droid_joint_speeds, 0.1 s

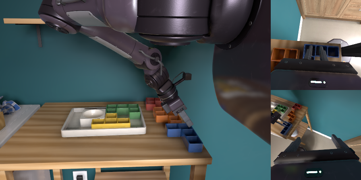R joints 91 124 -65 141 -62 21 -86, 367 -357 325, 62 28 -73, 44 -90 3, 110. L joints 93 41 -120 104 -31 14 -120, 445 33 67, -4 -59 -81, -100 7 -1, 24. Torso joints 784. Camera -212 307 405, 95 -11 -31, -12 -99 1

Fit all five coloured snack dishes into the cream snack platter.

[0.01, -0.05, 0.10, -0.03, -0.07, 0.06, 0.04, 0.00, 0.06, -0.19, -0.20, -0.13, 0.13, 0.08, 0.13, 0.79, -0.026]
